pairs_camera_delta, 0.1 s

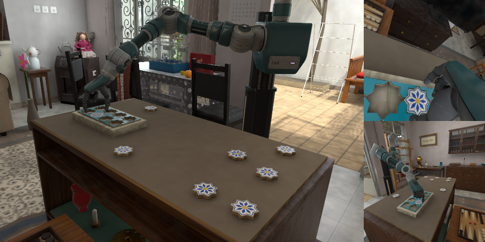R -344 -50 1118, -3 94 33, -91 12 -41, 42, tips 15 8 125, 15 86 125, 7 44 70, -10 41 61, -22 40 57. Base. Camera 1229, 3 -94 -33

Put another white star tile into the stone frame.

position x=+35 y=+3 z=-23 grip=+2 thumb thumb_x=+0 thumb_y=-2 thumb_z=+0 index index_x=+0 index_y=+2 index_z=+0 middle middle_x=+0 middle_y=+0 middle_z=+3 ring ring_x=+0 ring_y=+0 ring_z=+2 little little_x=+0 little_y=+0 little_z=+2 | base forward=+0 left=+0 turn_left=+0.0
